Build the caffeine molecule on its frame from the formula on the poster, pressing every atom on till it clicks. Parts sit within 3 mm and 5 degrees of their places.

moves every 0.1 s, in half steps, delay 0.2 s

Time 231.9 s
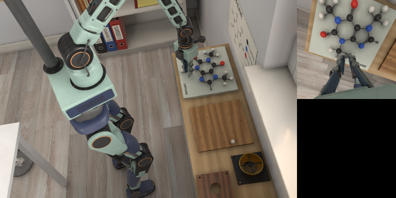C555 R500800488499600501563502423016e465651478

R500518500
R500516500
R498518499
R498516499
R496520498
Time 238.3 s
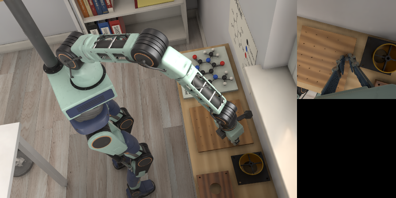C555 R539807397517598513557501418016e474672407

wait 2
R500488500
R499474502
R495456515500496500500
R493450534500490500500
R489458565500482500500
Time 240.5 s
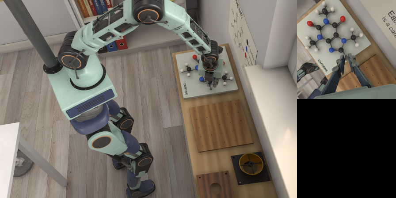C555 R525799466505598520596501472016e476657438

hold
R500500500500498500500
hold
hold
hold
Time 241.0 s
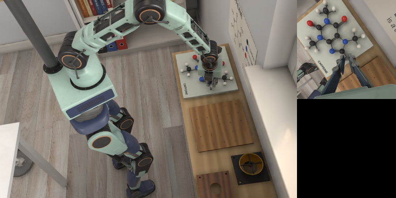C555 R525800466505598521596501473016e476658437

R498508499
R498516499
R498518499
R500516500
R498518499
R498520499
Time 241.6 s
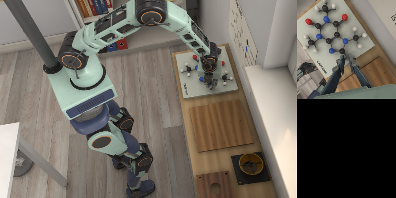C555 R524803466505598521596501473016e478660437

R496518500
R496522500
hold
hold
R496512498
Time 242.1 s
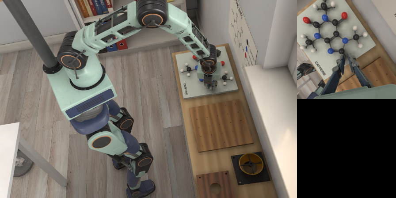C555 R524805466506598521596500473016e478661437

R498504499
hold
hold
R500500500
R500496500
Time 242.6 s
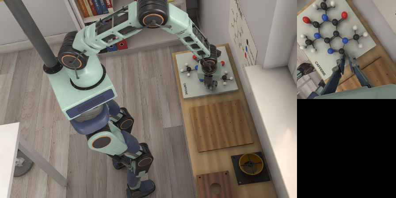C555 R525805466505598521596500473015e478661437

R500494500
R500496500
hold
hold
R500492500
R500486500
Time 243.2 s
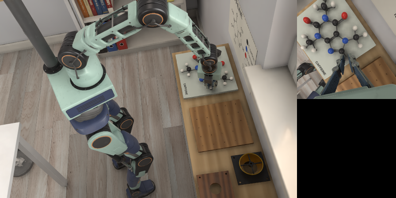C555 R525804466505598521596501473015e478661437

R500488500
hold
R500506500
R500514500
R500516500
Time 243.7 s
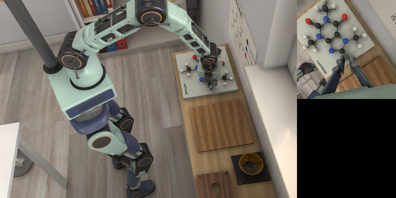C555 R524803466505598521596501473015e477660437

R500514500
R500508500
hold
hold
R500502500500500500510
R500498500500500500508
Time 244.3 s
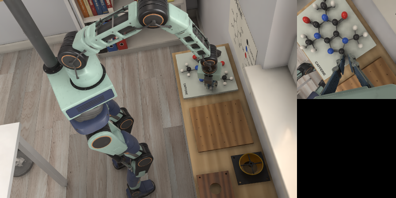C555 R525805466505598521596501473015e478661437

R500490500
R500482500
R500480500489500504500
R499482497479500508500
R502490501473500508500
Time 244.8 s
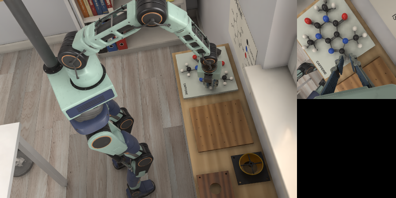C555 R524802466504598518596501473024e477659440

R501498498473500506500
R501500498483500503500
hold
hold
R500502500500500500476
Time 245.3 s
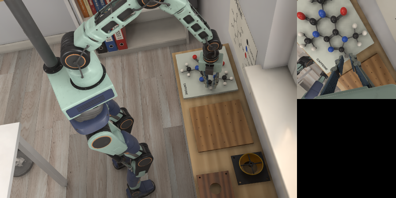C555 R524801466500600501596501473024e477658456

hold
hold
hold
hold
R500506500
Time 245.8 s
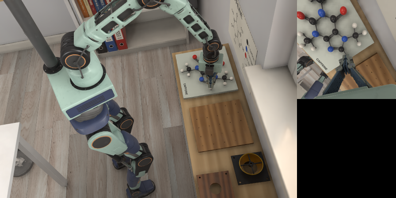C555 R524801466500600501596501473000e477658456

R500514500
R498520499
R496522500
R492534499
R489544500
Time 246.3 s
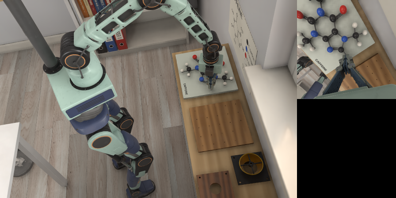C555 R524803466500600501596500473000e478659456

R489544500
R489542500
R494528499
R497514501
R497510501
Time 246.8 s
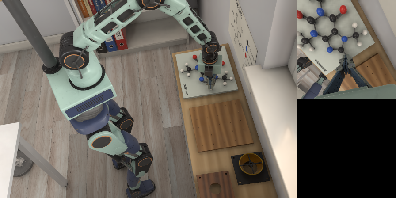C555 R524803466501600501596499473000e478659456

hold
hold
R500504500
R500496500
R500486500
R500476500
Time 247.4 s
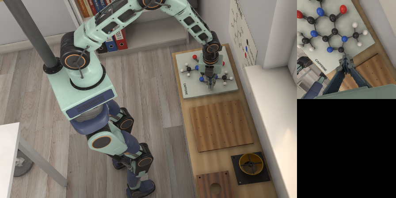C555 R524803466500600501596501473000e477659456

R500460500
R497446497500500500540e474462504
R490432489500500500540
R484424482500500500540
R477426472499500502540
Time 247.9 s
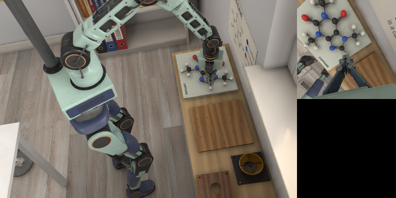C555 R524792465500600501596500473001e471650456

R472434465499500502540
R470448465500500500528
R473460468
R481476478
R490490489
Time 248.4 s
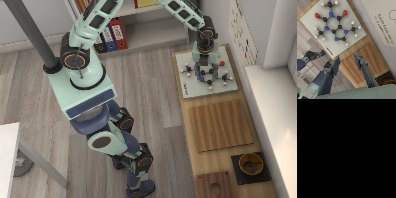C555 R517775457501600501596500473059e459637450

R495498496
R499498497499500502500
hold
R502502501
hold
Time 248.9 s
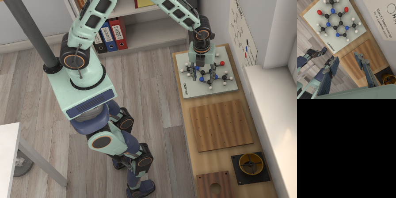C555 R515772454500600501596500473059e458636450

hold
hold
hold
hold
hold
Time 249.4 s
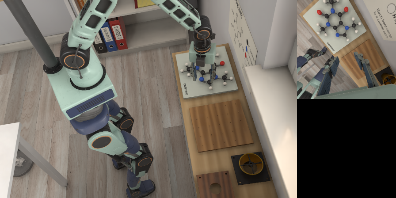C555 R515772454500600501596501473059e458636450

hold
hold
hold
hold
hold
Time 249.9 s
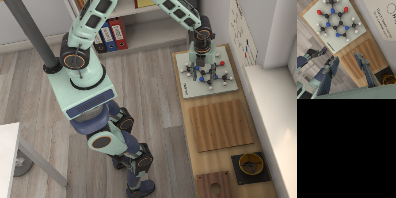C555 R515772454500600501596501473059e458636450

done
